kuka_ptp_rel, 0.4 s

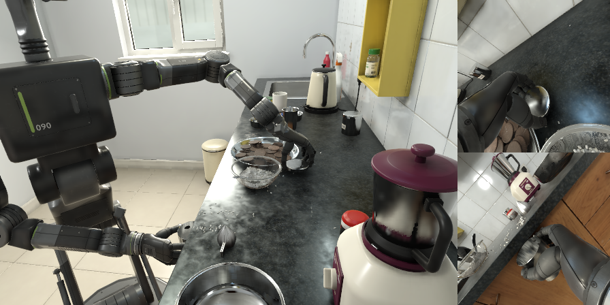R joints 11 1 -57 75 -137 -8 -126, 363 220 854, 3 100 -9, 100 -3 0, 68, tips 16 6 124, 20 88 125, 3 89 125, -13 89 121, -28 89 109. L joints 95 91 -116 96 -134 60 -93, 368 635 937, 1 2 -100, -47 -88 -2, 72, tips 15 -2 124, 22 -89 125, 4 -89 125, -13 -82 121, -28 -84 109. Torso joints 369. Camera 980 -40 1410, -76 50 -42, 57 82 -6

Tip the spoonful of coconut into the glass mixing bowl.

R: GRIP(53.0)
L: PTP_REL {A1 -0.33, A2 1.75, A3 0.27, A4 1.58, A5 -0.73, A6 0.02, A7 -0.04}
L: GRIP(57.0)
